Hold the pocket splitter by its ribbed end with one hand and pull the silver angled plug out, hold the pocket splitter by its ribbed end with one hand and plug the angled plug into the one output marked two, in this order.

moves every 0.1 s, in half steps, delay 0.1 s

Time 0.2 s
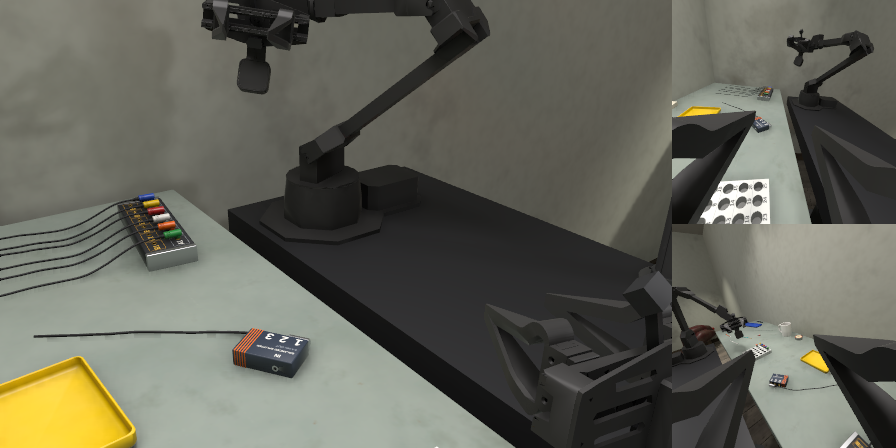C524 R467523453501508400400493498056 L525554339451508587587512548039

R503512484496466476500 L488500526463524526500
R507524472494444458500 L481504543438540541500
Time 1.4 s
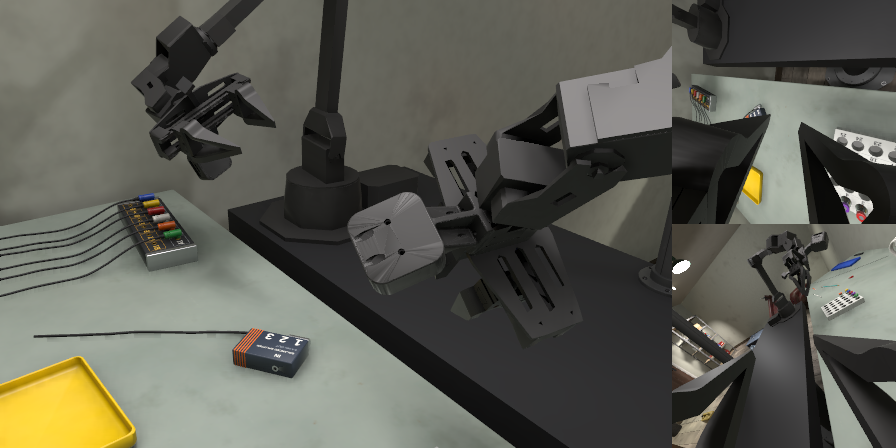C524 R472549428578513438439543433056 L517562359479579558537561430028

R505584418512464540500 L459498557419570575500
R501580419508464546500 L461496556420572575500
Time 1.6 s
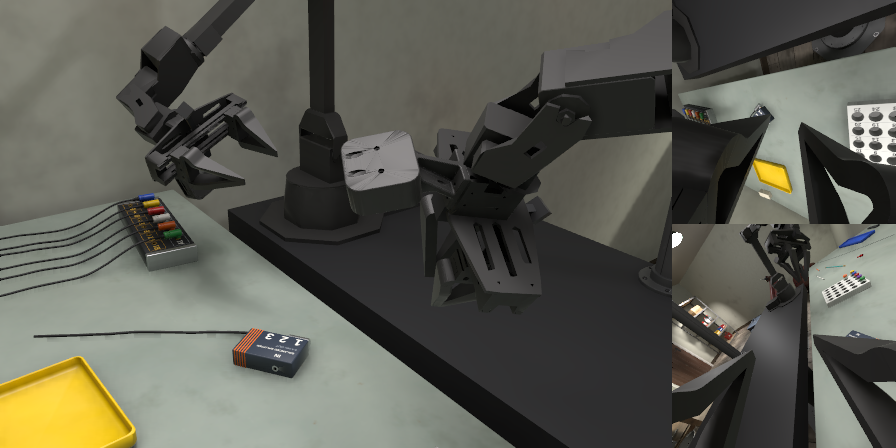C524 R474558420583525450444541428056 L514564364471587539504542409028

R500580417503466550500 L459494559420574573500
R500578415498466554500 L460492561420574573500
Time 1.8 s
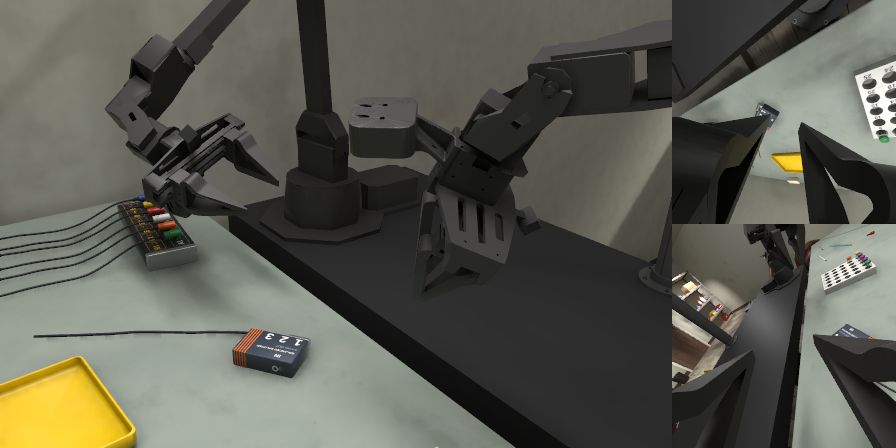C524 R474565414584536460447537423056 L511565369462589526479519404028

R500578415495466557500 L458492561419574571500
R500578415490466563500 L459492565418574569500
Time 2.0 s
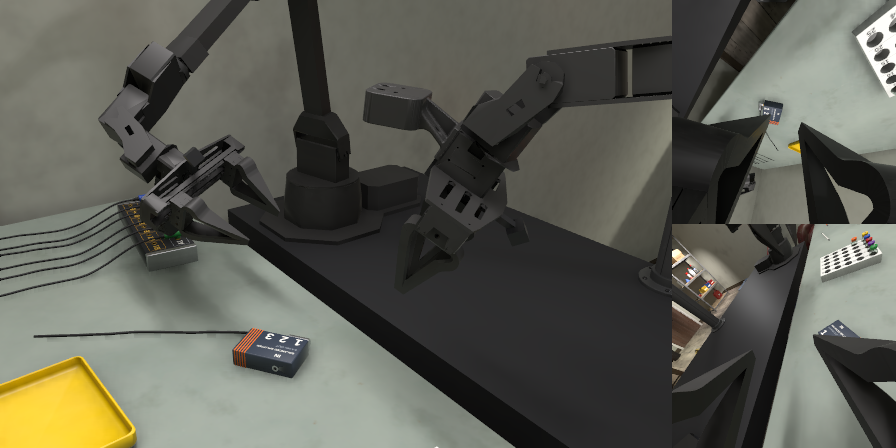C524 R475572408581548468450530419056 L509567373450585515458491410028

R499574418489468563500 L463494564421572564500
R495566421484468563500 L466498561426568556500
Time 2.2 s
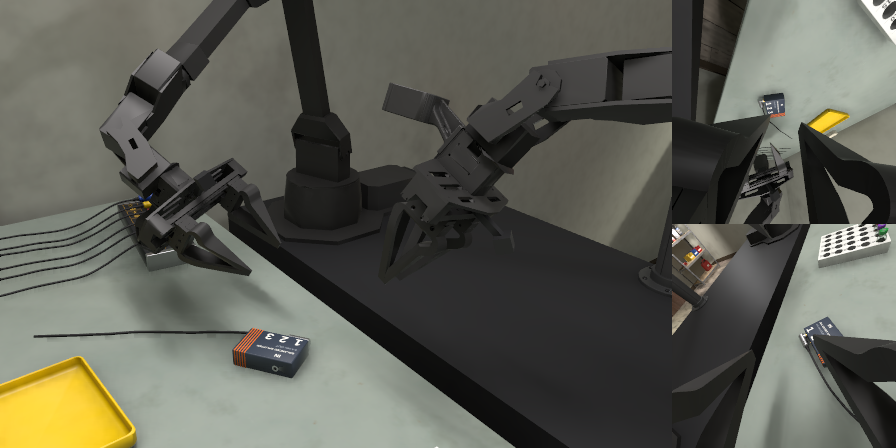C524 R475579402575560474454520413056 L506568378438578507445464425028

R494552430485472554500 L473496550439556545500
R493536445485478541500 L479496535456540532500
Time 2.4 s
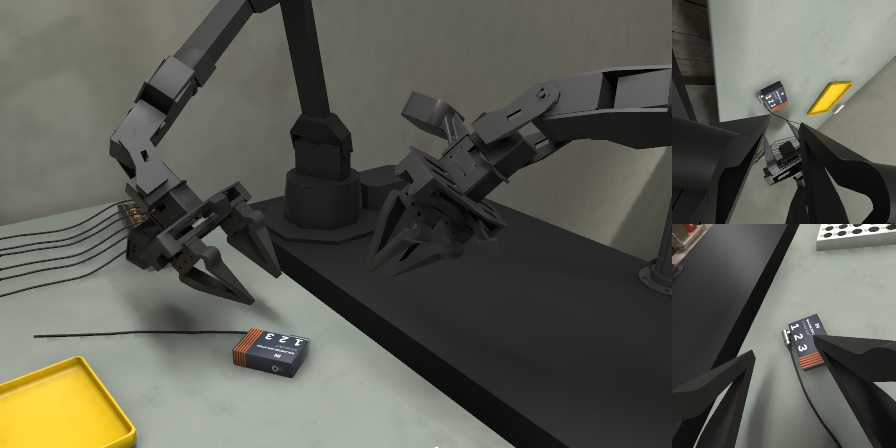C524 R475585397567571478460510409056 L504569382429570504439442446028

R493518462488486527500 L485492522474524522500
L491490512486514514500
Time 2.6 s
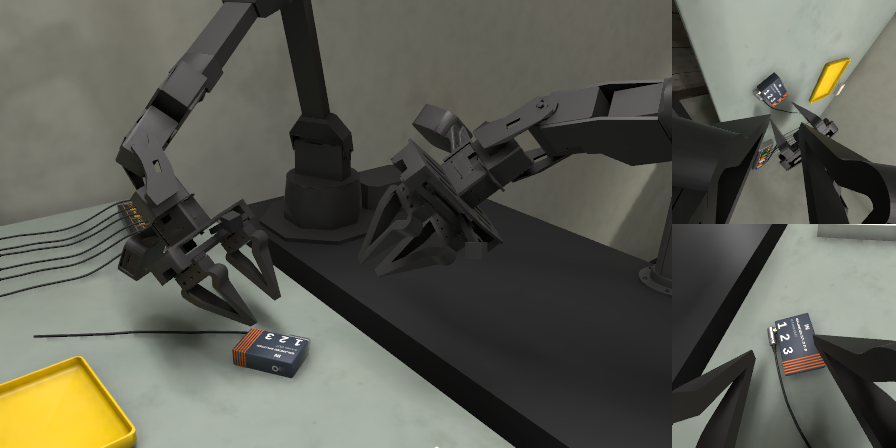C524 R475588394561576480464505407056 L503569385425566504439433458028

L496490506
hold
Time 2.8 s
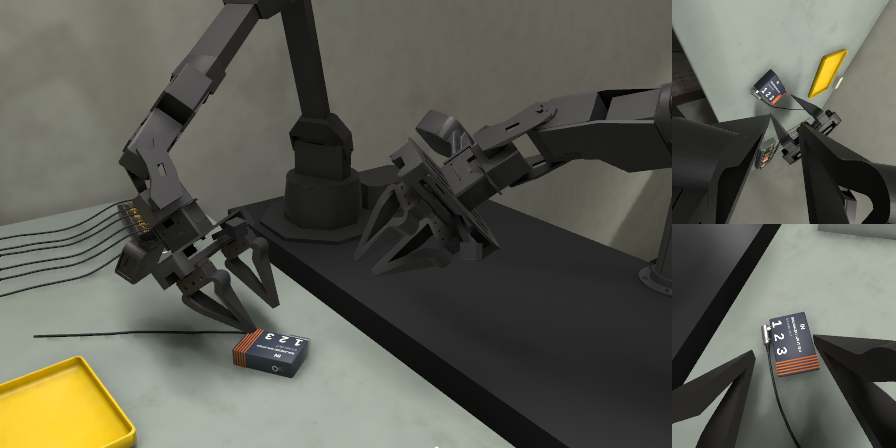C524 R475590392558579480466501406056 L502569386423563504440429464028

hold
R490494491499502503500
R478502493506504500500
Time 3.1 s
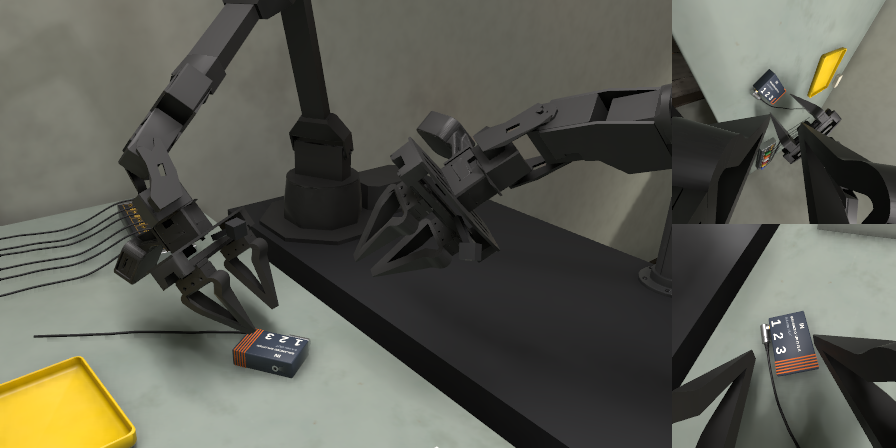C524 R475590392558579480466501406056 L502569386422562504440428466028

R473516495508506499500
R473532497508506499500
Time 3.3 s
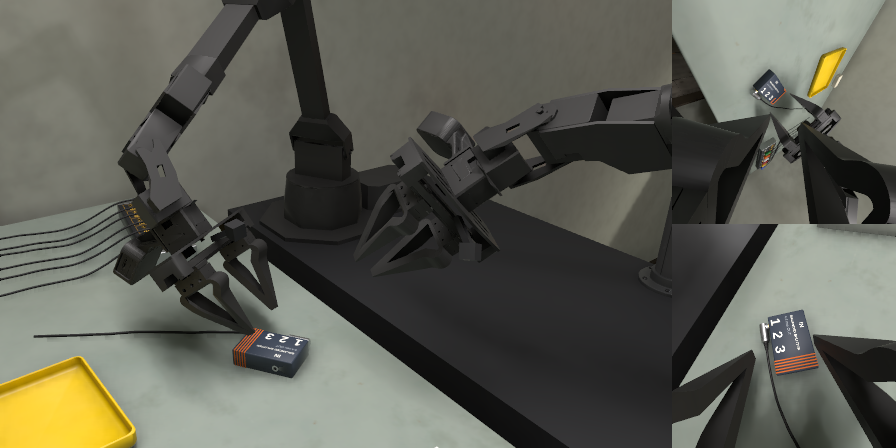C524 R474590392557580481466502406056 L502569386422562504440427466028

R480536497
R489530493501504502492
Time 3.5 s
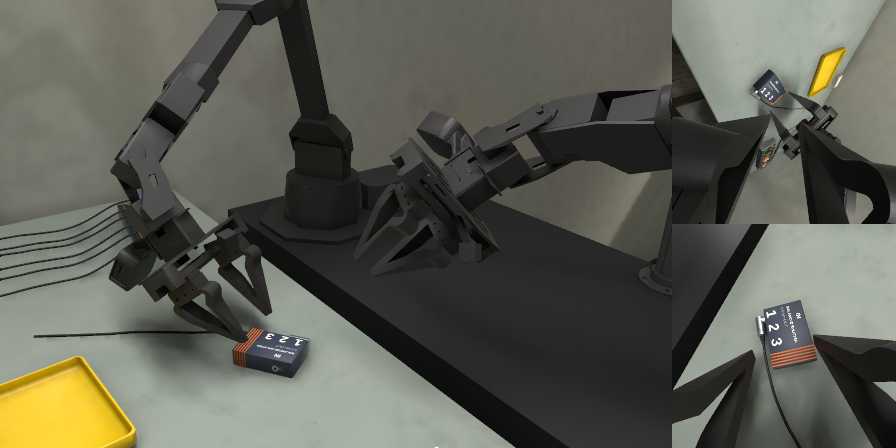C524 R472593392558580483464506407056 L502569386422562504440427466028

R494520494
hold
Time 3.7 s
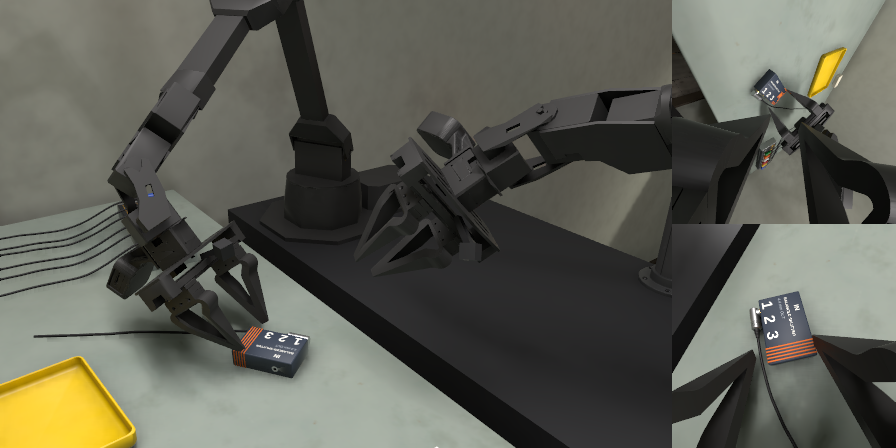C524 R472595392558580482464505407048 L502569386422562504440427466028

R497518503504502501500
hold
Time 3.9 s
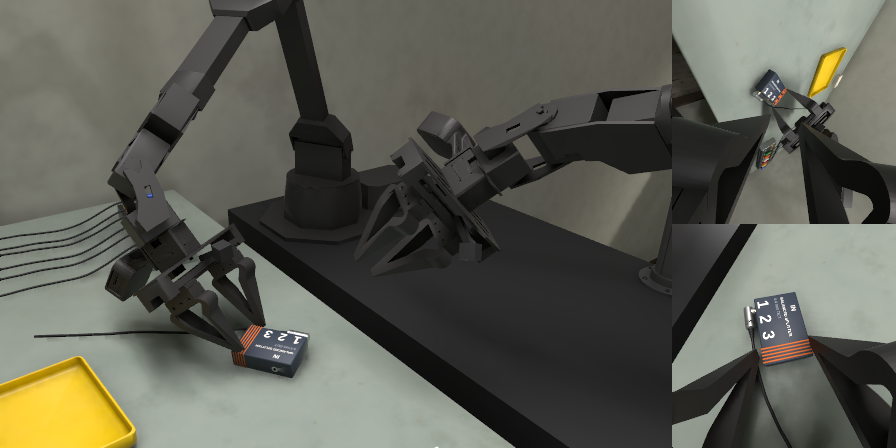C524 R471595391557580481464504407048 L502569386422562504440427466028

hold
R498516507
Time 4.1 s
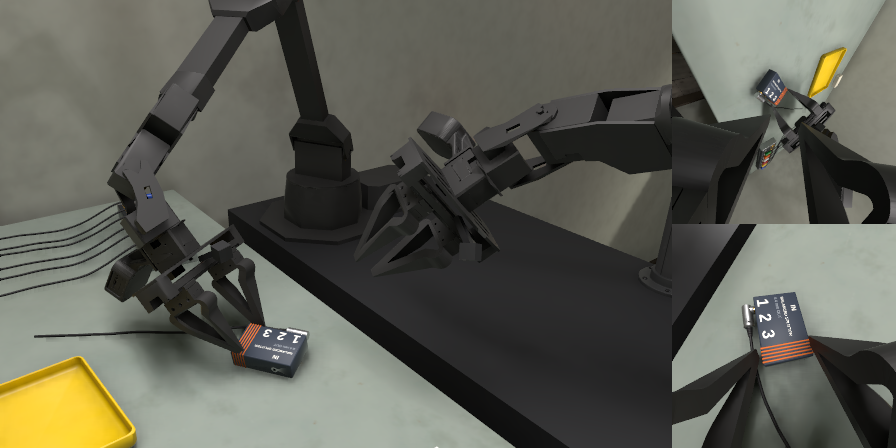C524 R471595391558579480463503407048 L502569386422562504440427466028

hold
R496510508
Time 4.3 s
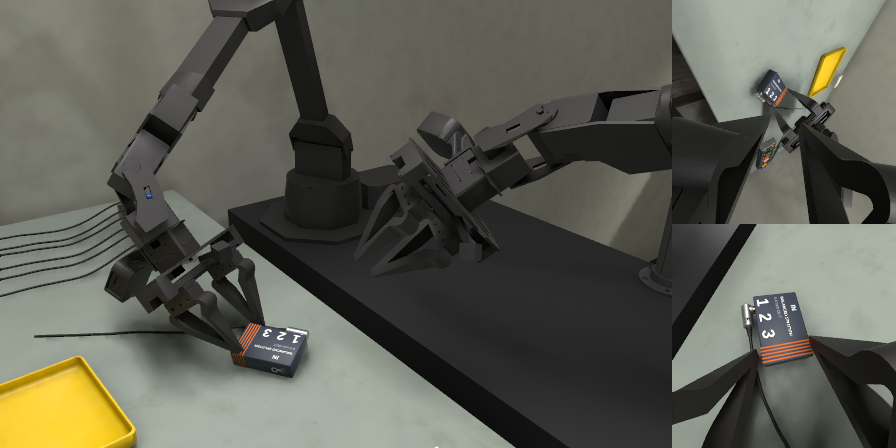C524 R471595391558579480463503407048 L502569386422562504440427466028

R496500506503502503500
R494494508
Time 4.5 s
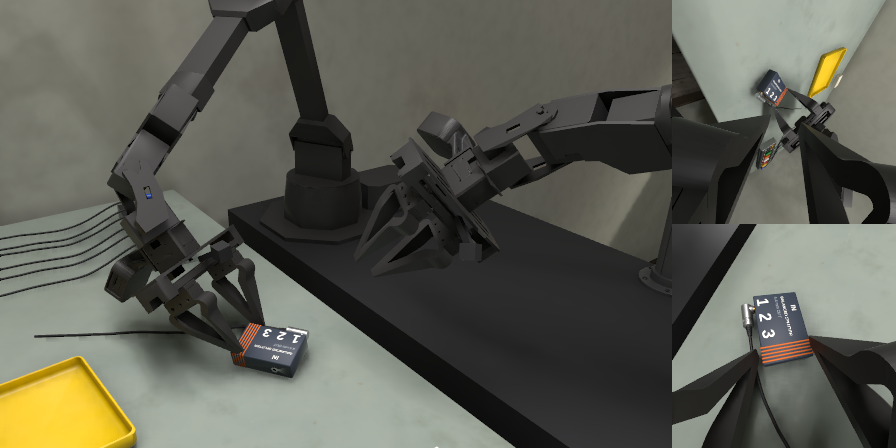C524 R471595391558579480463503407048 L502569386422563504440427466028

R496500508507500502500
R497502510509500501508
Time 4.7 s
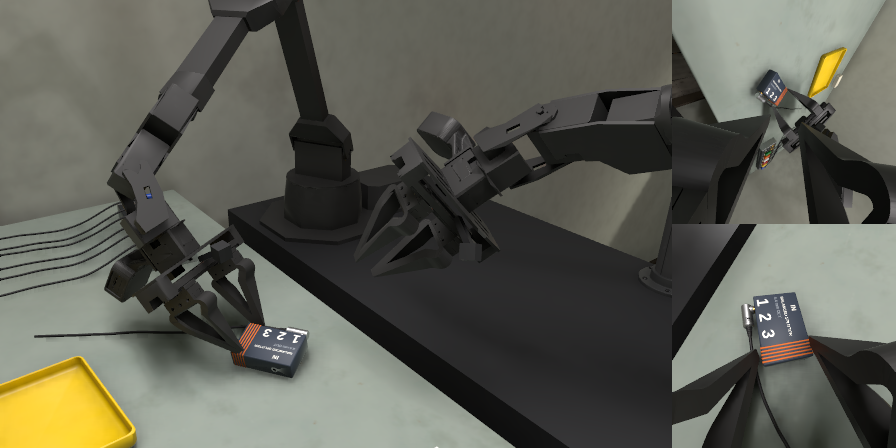C524 R471595391558579480463503407048 L502569386422563504440427466028

R498500507511500500500
hold
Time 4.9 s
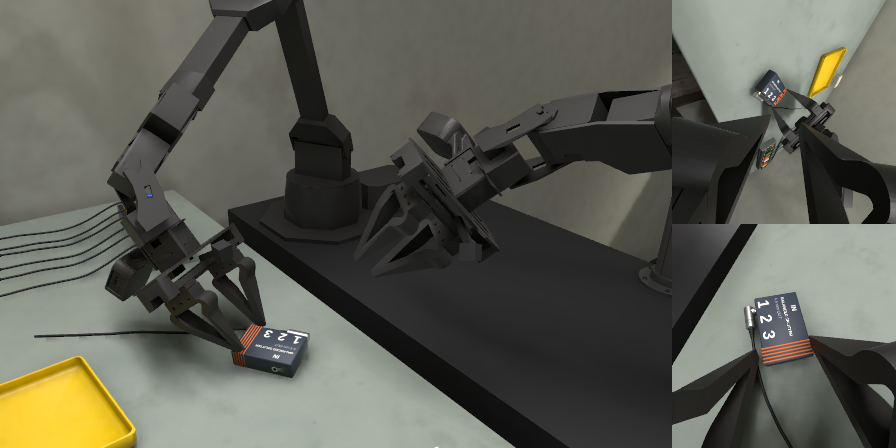C524 R472595391558580482464505407056 L502569386422563504440427466028

hold
hold
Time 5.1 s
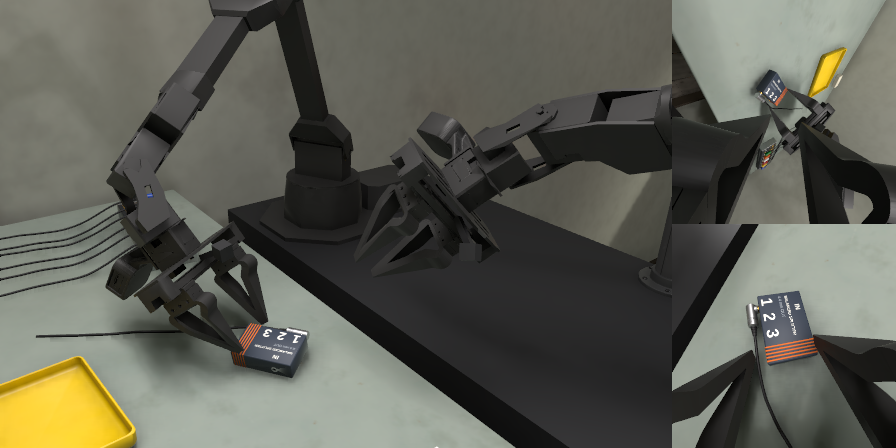C524 R472595392558580483464507407056 L502569386422563504440427466028

hold
hold
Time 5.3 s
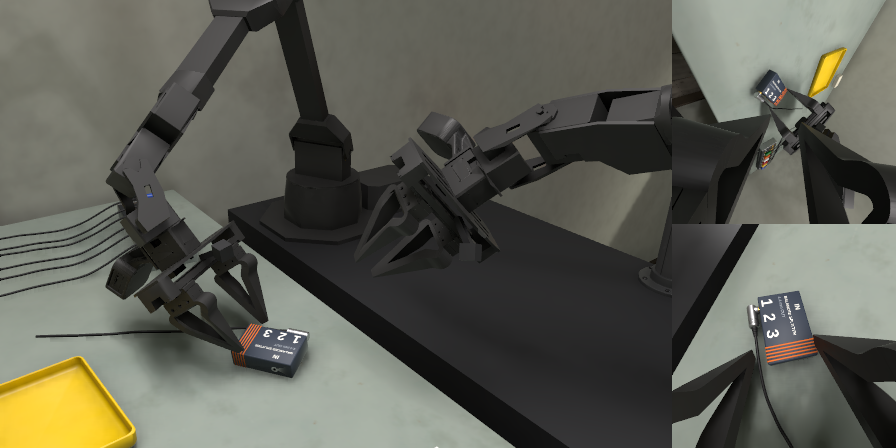C524 R472595392558580484464507407056 L502569386422563504440428466028

R493482498499500503500
R490464495494500506500
R490458489489502506500
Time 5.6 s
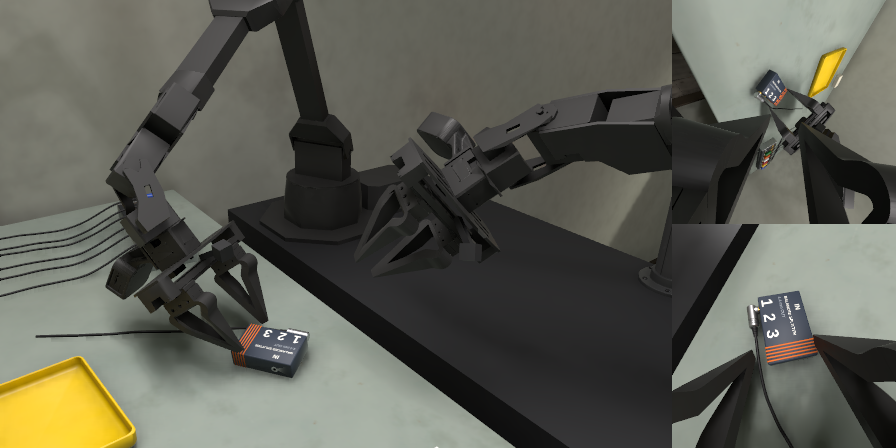C524 R472595392558580484464507407056 L502569386422563504440428466028

R489458481487502507500
R491462480487502505500
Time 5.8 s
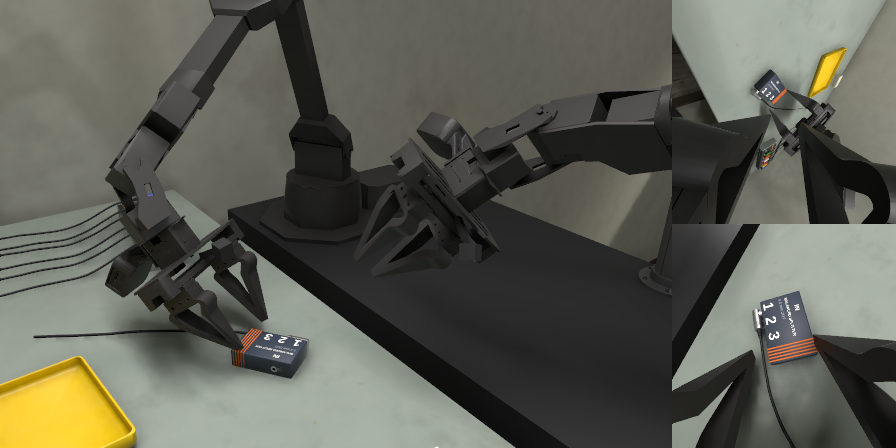C524 R472595392558580485464508407056 L502569386422563504440428466028

hold
hold
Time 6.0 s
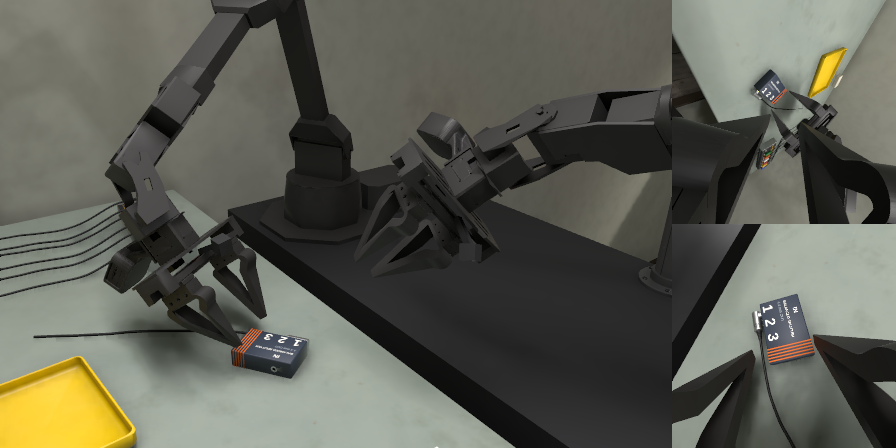C524 R471593392557580483464506407056 L502569386422563504440428466028

hold
R494482483492500503500
R495494480494500502500
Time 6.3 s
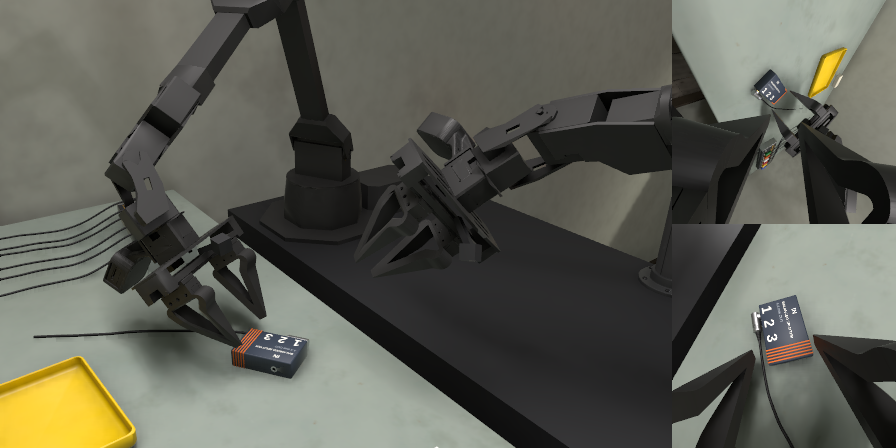C524 R471593391557580483464506407056 L502569386422563504440428466028

R493502481496500501500
R497510484500500500500
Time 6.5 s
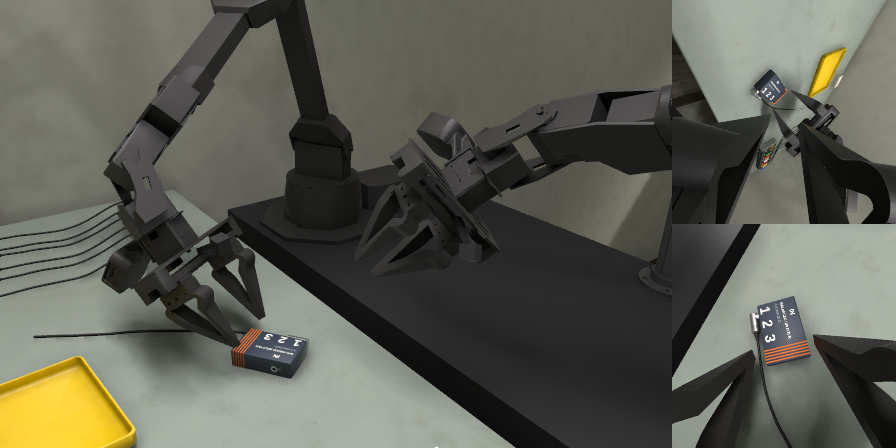C524 R471593391557580483464505407056 L502569386422563504440428466028

R497508486
R498506488499500498492
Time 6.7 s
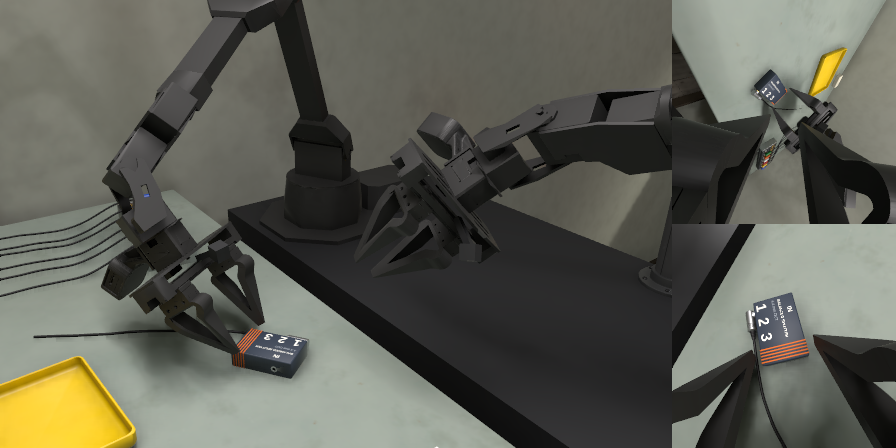C524 R471595390557580484464507407056 L502569386422563504440428466028

R498502488
R498500488
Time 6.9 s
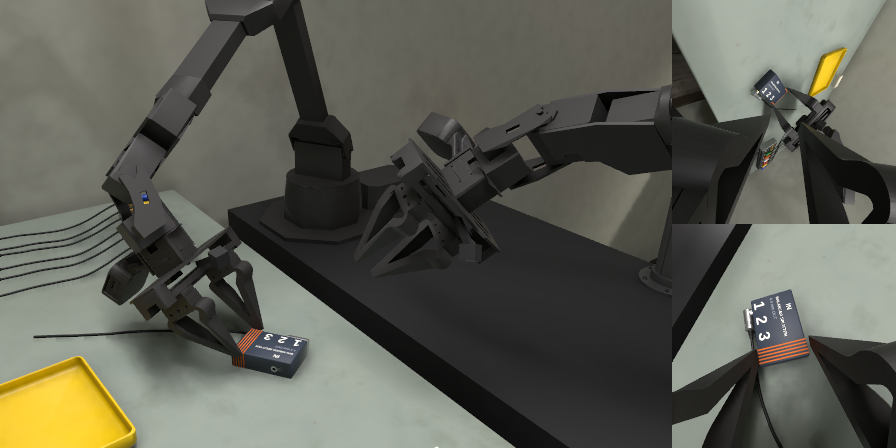C524 R471596390558580484464508407048 L502569386422563504440428466028

hold
hold
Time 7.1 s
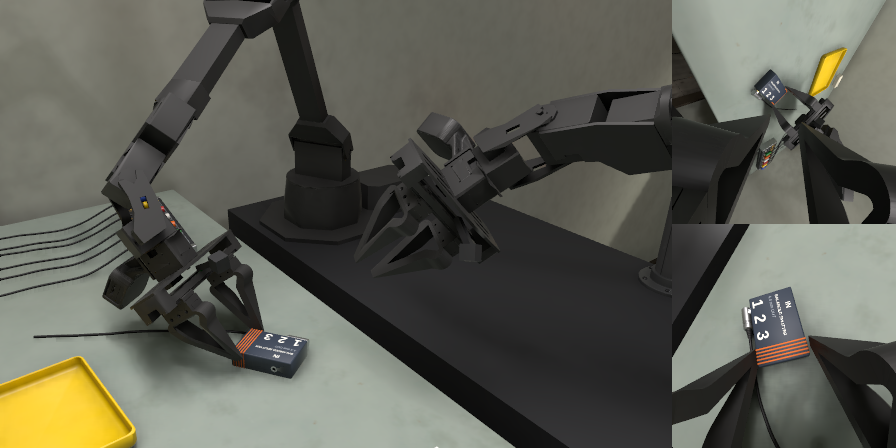C524 R471597390558580485464509407048 L502569386422563504440428466028

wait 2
R497492491496500501500
R499496490498500501500
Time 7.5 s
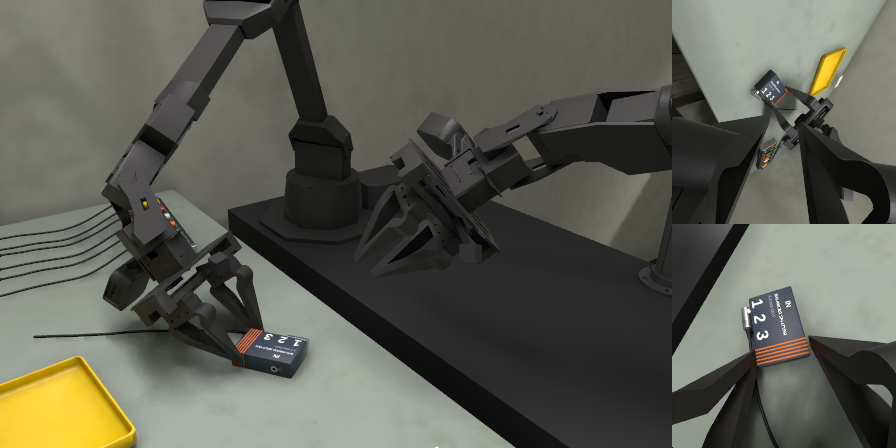C524 R471598390558580485464509407048 L502569386422563504440428466028

R499498490
hold
